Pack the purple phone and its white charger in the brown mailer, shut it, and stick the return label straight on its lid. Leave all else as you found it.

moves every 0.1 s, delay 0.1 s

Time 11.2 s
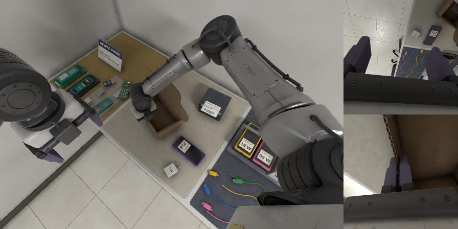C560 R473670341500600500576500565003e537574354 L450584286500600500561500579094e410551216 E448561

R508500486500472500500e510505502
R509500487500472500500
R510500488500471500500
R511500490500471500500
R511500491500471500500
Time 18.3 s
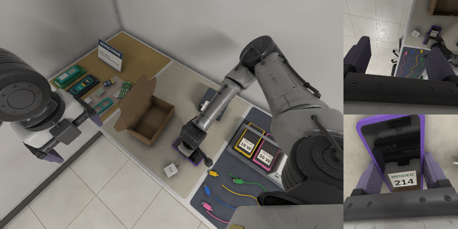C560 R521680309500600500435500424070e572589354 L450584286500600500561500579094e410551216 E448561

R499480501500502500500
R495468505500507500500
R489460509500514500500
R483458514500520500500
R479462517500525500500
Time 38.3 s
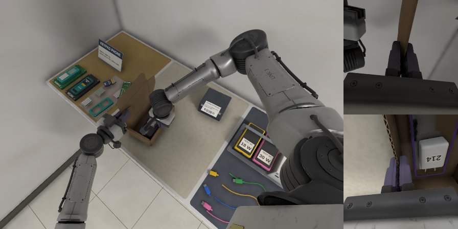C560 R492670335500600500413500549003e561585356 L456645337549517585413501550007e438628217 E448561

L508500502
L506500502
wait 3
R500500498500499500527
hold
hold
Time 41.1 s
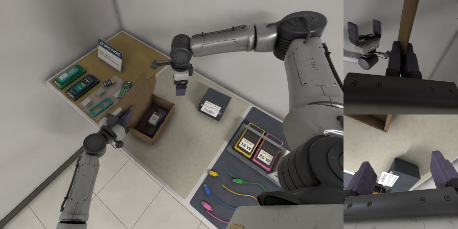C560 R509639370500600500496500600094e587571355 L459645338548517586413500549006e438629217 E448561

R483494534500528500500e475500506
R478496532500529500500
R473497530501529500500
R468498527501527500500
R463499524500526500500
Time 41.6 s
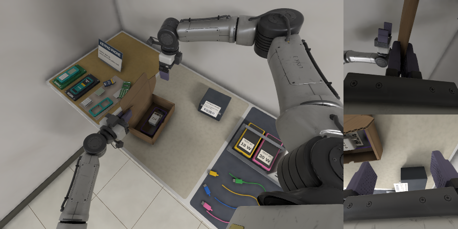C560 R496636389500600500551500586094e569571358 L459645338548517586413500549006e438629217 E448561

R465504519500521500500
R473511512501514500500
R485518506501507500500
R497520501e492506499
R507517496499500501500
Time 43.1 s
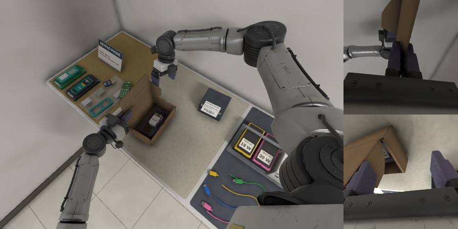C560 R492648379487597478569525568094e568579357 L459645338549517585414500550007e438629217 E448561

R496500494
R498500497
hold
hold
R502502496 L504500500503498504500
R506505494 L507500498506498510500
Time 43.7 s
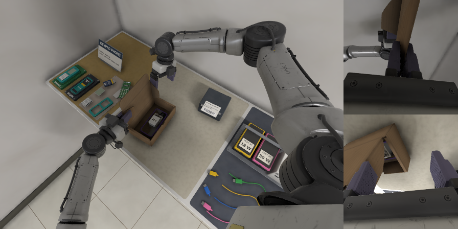C560 R491648378488597478569524568093e568579357 L459645337549517585414500550007e438629217 E448561

R509508492 L511502496508498515500
R510511491e509498499 L513503495510499517500
R511514491 L514505495511499519500
R511516491 L515506495512499521500
R510517492 L515508494513499522500
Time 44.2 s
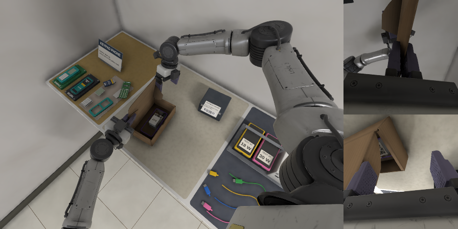C560 R496651375487597478568525568094e573578356 L463646334545516588417471548007e439632212 E448561

R509517493 L514509494513499522500
R507517494 L512510495512499521500
R506516495 L511510496511499519500
R504513497500500500500 L509510497509499516500
R503509499 L507508497508499513500
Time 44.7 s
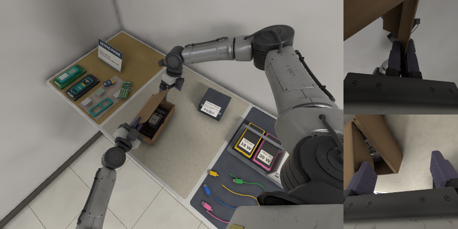C560 R501661372487597477568525569094e576582356 L470650331538513592437431535007e445639207 E448561

R504498503 L504505499505500508500
R506486507500500500460 L503503500
R511471505500500500460
R515461499500500500460
R519456494500500500460
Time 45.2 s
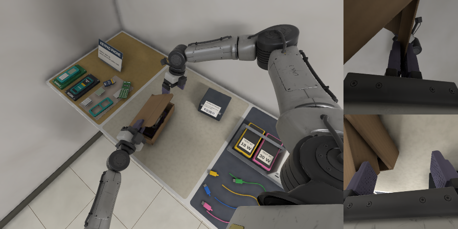C560 R504656373487597477568525569090e580579355 L472652330537511592444424532007e447641206 E448561

R519455490500500500460
R513459482502498500468
R505465473505496500500
R492480464508494501500e508491498
R481494459510493501500e495497502
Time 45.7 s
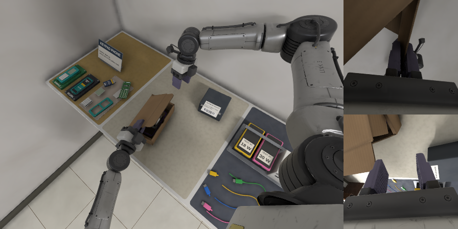C560 R511633364487598483565521573041e594570352 L472652331537511592444423531006e447641206 E448561

R476501456512492501500e484500506 Le496498500
R476503456512491501500
R477502459512491501500
R479501462510493501500
R483501470508495501500
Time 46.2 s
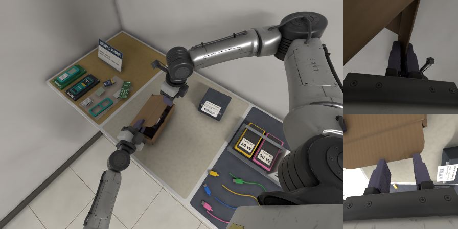C560 R499633341486599503553505585041e583572356 L472652331537511592444423531006e446640207 E448561

R489503479505496501500
R498512488
R505521493501499500500
R508525496
R506526497
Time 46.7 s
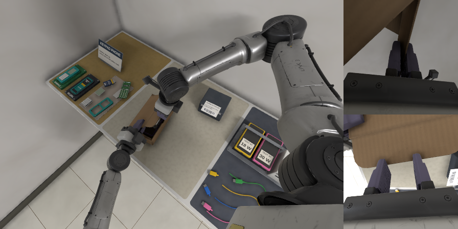C560 R497639332485598509549500587041e578576356 L472652330537511592444423531006e446640207 E448561

R502527499
R499527501e493508500
R495524504e490505501
R492520506e490506501
R489516507
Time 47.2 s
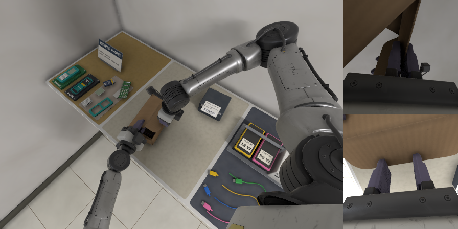C560 R497651333485598508549500587041e575580356 L472653331537511592445423531006e447640207 E448561

R488513508
R488509508
R489506507 L500500499500500500500
R493504504 L502502498502500503500
R498505501 L504504497504500506500
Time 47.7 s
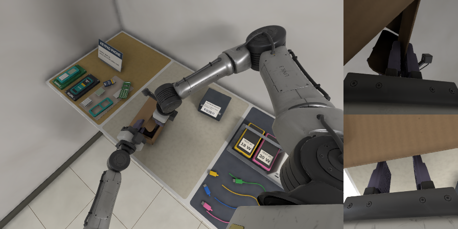C560 R492656335485599508549500587041e571582356 L472652331536511593444423531006e446640207 E448561

R501508500 L506506497505501509500
R502510500 L506508497506501511500
R502511500 L506509497507501512500
R502511500 L506509497507501512500
R501509501 L505508497506500510500
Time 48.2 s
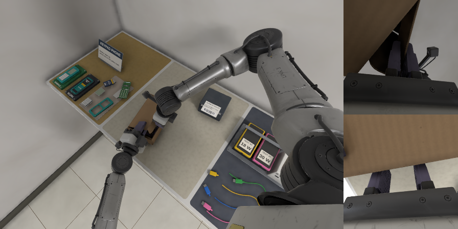C560 R492661335485599508548500587041e570585356 L473656330534508594460411522006e456646205 E448561

R499506501 L504507497504500508516
L503505498502501505500
L502503498501501502500
hold
hold
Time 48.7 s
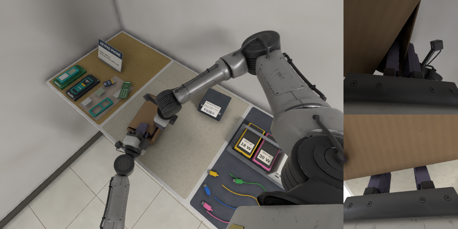C560 R492664335485599509548500587041e570585355 L474658329533506594468407517018e459648204 E448561

hold
L502503499499501501503
L502504499493503502500
L503507497486506503504
R499500501 L501507496482509506500e456472511
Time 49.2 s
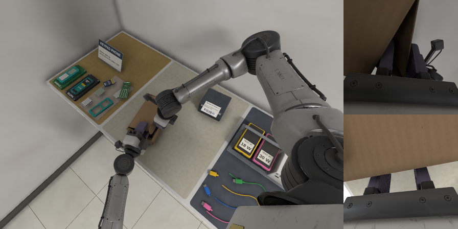C560 R492664335485599509548500587041e570585355 L475657329536512593471407524027e449642206 E448561

L500506494480510509504e471477512
L499505494479509511500
R500499500 L497505494478509512500
R506497503 L496503495478510513500
R514494506 L496501496477511513506
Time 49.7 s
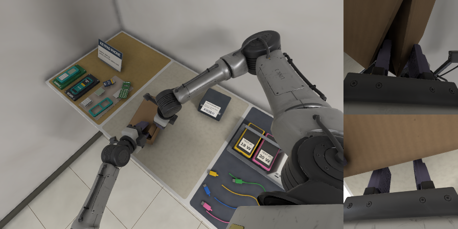C560 R493663335485598509549500587041e571585356 L475659327545551574493420559032e437630214 E448561

R522491509 L498499497476512513500
R526488512 L498497497476513514508
R524486515 L498498497477513514500
R521486516 L497498497477511513500
R520486517 L497497496478511513500e512467535
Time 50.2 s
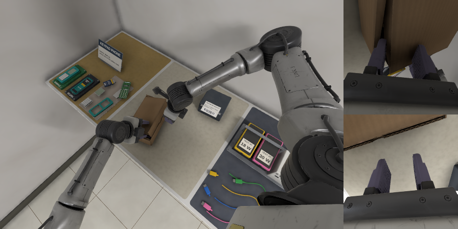C560 R503658340485598509549500587041e583581354 L473659325541583539522450584046e435616228 E448561

R520486517 L497498495478511512504
R518488514 L497500496478511506500
R514490511 L499502497478510501500
R508494507 L501505497484508506500
L502507497492505515500
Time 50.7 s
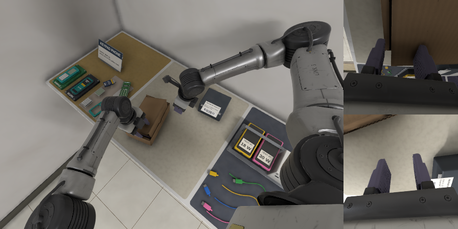C560 R513651349485598509549500587041e595575351 L471658324531595491546493589050e450600248 E448561

L503509497497503519500
L502510498500502519500
L502510498502501516500
L502510498503501511500
L501508499502501505500
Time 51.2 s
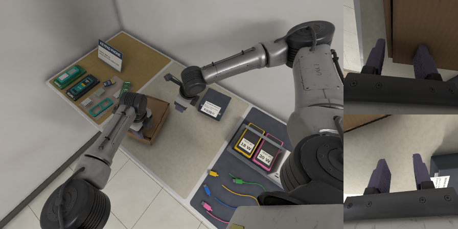C560 R513651349485599509549500587041e595575351 L472661323503599487549510587051e454599251 E448561

L501506499
L501505499500500500500
hold
L500503499
hold
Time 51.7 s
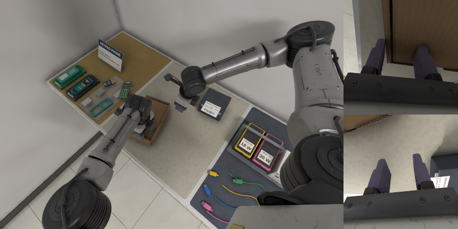C560 R513651349485598509549500587041e596575351 L473664323498599489549510587050e454600250 E448561

hold
R506502498503501497486 L500491499
R512504495508501494500 L499481497500500500540
R517506492513501489500 L493473486500500500540e471487490
R521506491516502485500e487503504 L487471472500500500540e456487480
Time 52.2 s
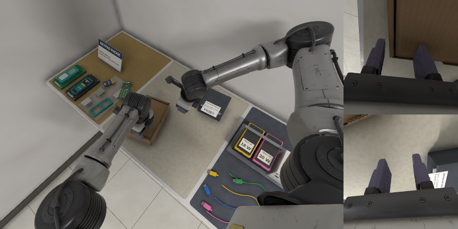C560 R518652348494598519549486586030e595576352 L472657321498599490549510587050e448597249 E448561

R522506490519503483500 L480471460499500500540e449489471
R524505491521503483500 L479473456499500499537e451492466
R525506490521503482500 L479474454e455491465
R525505490520503482500 L479474454
R523504490520503483500 L479475456
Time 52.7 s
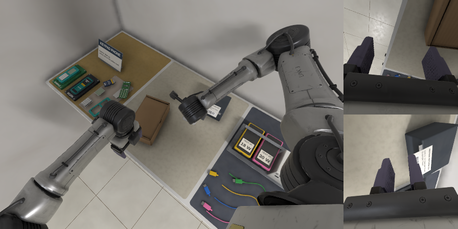C560 R529655343521584550544446572027e586580354 L462644300498599489549510586089e427593235 E448561

R521503491518503484500 L481477459
R518503491514502488500 L485482467
R515503493509501492500e484508500 L490487478
R509501496505501495500e489501502 L495493489
R503500500 L498498497500500500500
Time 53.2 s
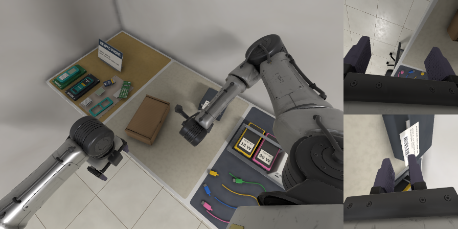C560 R539656339539562568531421553027e574588354 L455634283498599489549510587094e413588218 E448561

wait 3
R500500500
hold
R501501499
hold
hold
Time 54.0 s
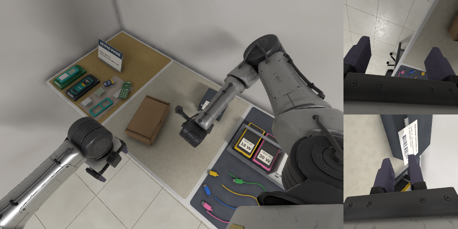C560 R539657339540561568531421553027e574588354 L454634283498599489549510587094e413588218 E448561

hold
R503503506
R507507511
R510509514
R509508515
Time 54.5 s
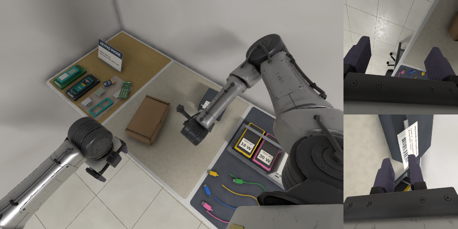C560 R541658342540561568531421553027e576588354 L454634283498599489549510587094e413588218 E448561

R507506513
R506503511
R506501509
R505500508
R503500505
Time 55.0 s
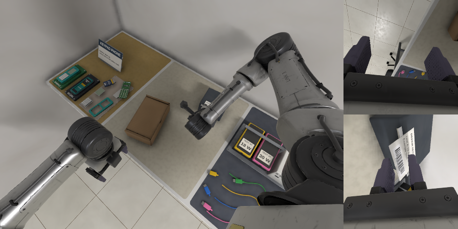C560 R545661348540561568531421553027e582586354 L454634283498599489549510587094e413588218 E448561

hold
R500500500
R500500500500500500473
hold
hold
hold
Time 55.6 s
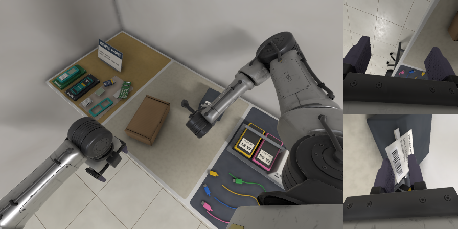C560 R545661349540562568531421553022e583585354 L454634283498599489549510587094e413588218 E448561

hold
hold
hold
hold
R501502502499500498500
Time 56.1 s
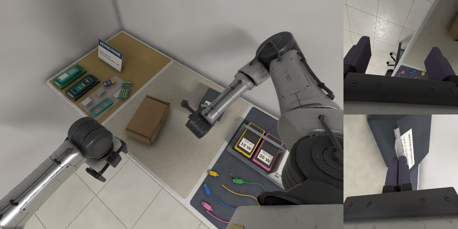C560 R545660348540561568531421553000e583585354 L454635283498599489549510587094e413588218 E448561

R501502502497500496500
R501502502496500494500
R500501501495499493500
R499499499495499492500
R497496496495499492500
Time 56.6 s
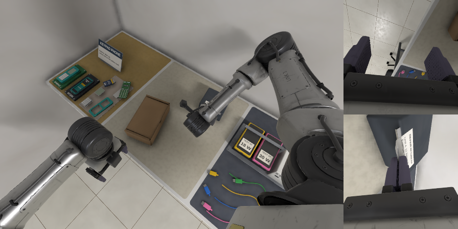C560 R545660348545561565526421556000e581585354 L454635283498599489549510587094e413588218 E448561

R494492491496499493500e487498503
R492490488497499495500
R490487492498497497500
R487485498498493500500
R480486501498486501500
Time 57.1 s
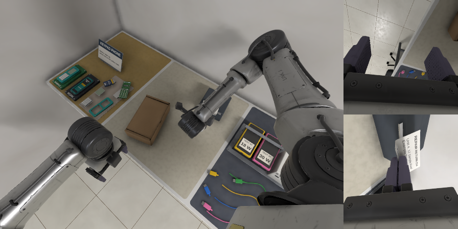C560 R541655345547561564518423561000e577585355 L454634283498599489549510587094e413588218 E448561

R473490502498479501500
R467493502497475502500
R465494502497473503500
R465494501497472502500e494489503
R464495501496472502500e495488502
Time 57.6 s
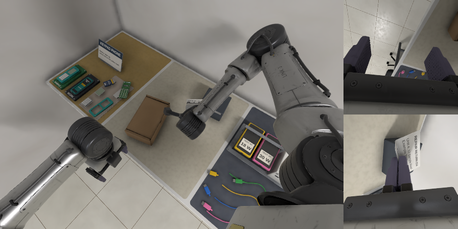C560 R523650345512566574490426567000e573580356 L454634283498599489549510587094e413588218 E448561

R463496500496473502500e497489502
R463497500497473503500e502495500
R463498499497473503500e507498500
R463498499496473503500e507498499
R464498499496473502500e505494500
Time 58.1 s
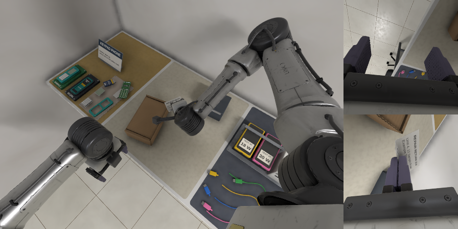C560 R503649345474570566461430559000e574577357 L454635283498599489549510587094e413588218 E448561

R464498499497472503500e502492500
R464499498496472503500
R466500498496473502500e502496500
R468499498496474502500e503501499
R471500498497477503500e499500500
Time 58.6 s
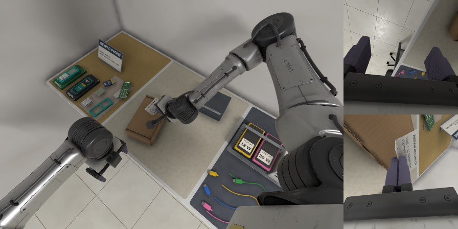C560 R487648344446572543440431540000e574574357 L454635283498599489549510587094e413589218 E448561

R475500498497483502500
R479500499498489501500
R488500500499495501500
R496500500
hold
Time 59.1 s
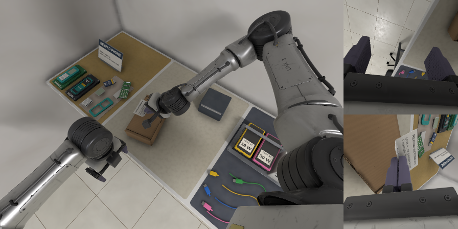C560 R476648343436572527434430528000e571573357 L454634283498599489549510587094e413588218 E448561

hold
R500506499498500497500
R500513499497499493500
R500519499496499489500e482499501
R500521500494500485500e480500501
